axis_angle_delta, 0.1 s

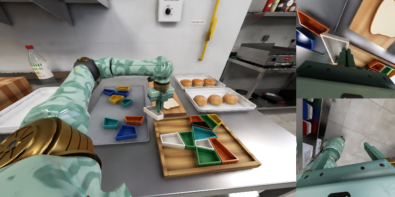R 348 -329 1088, 0 0 -100, -1 -100 0, 110. L 460 343 969, 0 0 -100, 93 -36 -1, 3. Base. Head 50 34. Camera 159 68 1306, 53 64 -56, 77 -64 0

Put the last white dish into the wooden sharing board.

right position: 0.0 0.0 0.0; rotation: 0.99 0.03 -0.15 0.1
left position: 3.2 -5.8 0.0; rotation: -0.01 -0.02 -1.00 21.1; gripper: 0.0
base: 0.0 0.0 0.0
